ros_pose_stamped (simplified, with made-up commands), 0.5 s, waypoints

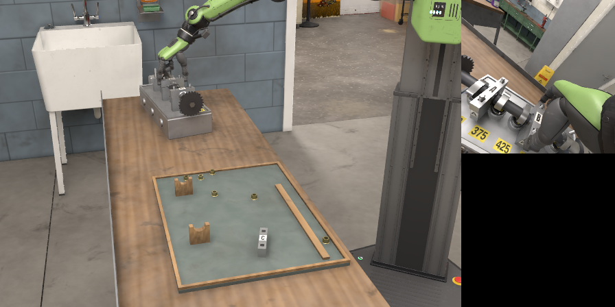R 208 -828 1001, 1 0 -100, 72 -70 1, 52, tips 15 2 125, 15 92 127, 6 45 63, -10 43 56. Base. Camera 1748 74 1562, -82 -37 -43, -40 92 -1
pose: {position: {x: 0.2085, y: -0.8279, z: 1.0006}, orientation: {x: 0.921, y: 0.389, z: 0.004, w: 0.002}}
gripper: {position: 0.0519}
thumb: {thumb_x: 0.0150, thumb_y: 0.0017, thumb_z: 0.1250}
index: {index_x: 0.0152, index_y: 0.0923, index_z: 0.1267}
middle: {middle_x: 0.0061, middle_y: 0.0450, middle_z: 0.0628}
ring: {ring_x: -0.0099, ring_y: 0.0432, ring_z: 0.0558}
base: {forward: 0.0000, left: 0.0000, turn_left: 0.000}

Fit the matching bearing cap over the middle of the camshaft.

pose: {position: {x: 0.2085, y: -0.8279, z: 1.0011}, orientation: {x: 0.921, y: 0.389, z: 0.003, w: 0.002}}
gripper: {position: 0.0552}
thumb: {thumb_x: 0.0150, thumb_y: 0.0001, thumb_z: 0.1250}
index: {index_x: 0.0151, index_y: 0.0941, index_z: 0.1267}
ring: {ring_x: -0.0099, ring_y: 0.0433, ring_z: 0.0559}
base: {forward: -0.0002, left: 0.0000, turn_left: 0.000}
